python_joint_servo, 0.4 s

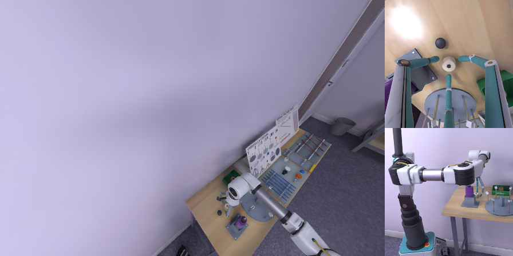R joints 101 26 -93 94 -89 88 -123, 535 -3 31, -1 0 -100, 98 20 -1, 58, tips 0 -35 199, 31 18 199, -31 18 199. Torso joints 220. Base. Camera 197 40 967, 61 40 -68, 55 -84 0
arm.servo_j([1.768, 0.453, -1.616, 1.641, -1.549, 1.543, -2.152])
arm.gripper.move(0.058)
arm.move_thumb(0.000, -0.035, 0.199)
arm.move_index(0.031, 0.018, 0.199)
arm.move_middle(-0.031, 0.018, 0.199)
torso.move(0.220)
base.move(0.000, 0.000, 0.000)

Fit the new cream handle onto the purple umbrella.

arm.servo_j([1.758, 0.452, -1.621, 1.641, -1.560, 1.532, -2.150])
